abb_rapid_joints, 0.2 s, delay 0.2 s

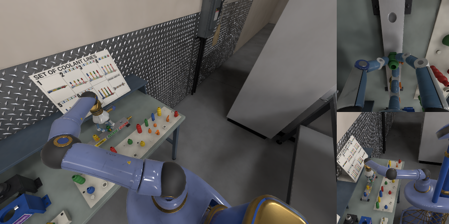R joints -37 69 -73 84 66 76 170, 596 -17 65, 0 0 -100, -86 52 0, 21, tips 0 -19 145, 21 3 146, -9 13 144. Torso joints 531. Base. Camera -9 90 730, 43 -52 -74, -77 -64 0
MoveAbsJ [-37.3,68.6,-72.8,84.2,66.3,76.5,170.3], vmax, fine, tool0;
g_MoveTo 21.1;
Set_thumb [0.0,-18.6,145.3];
Set_index [21.3,2.8,146.1];
Set_middle [-8.8,12.9,144.3];
Set_torso [531.3];
Set_base [0.0,0.0,0.0];

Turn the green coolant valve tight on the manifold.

MoveAbsJ [-37.2,68.2,-73.0,84.1,66.1,76.9,170.8], vmax, fine, tool0;
g_MoveTo 28.6;
Set_thumb [0.0,-24.4,145.6];
Set_index [24.8,8.1,146.3];
Set_middle [-16.0,15.8,145.0];
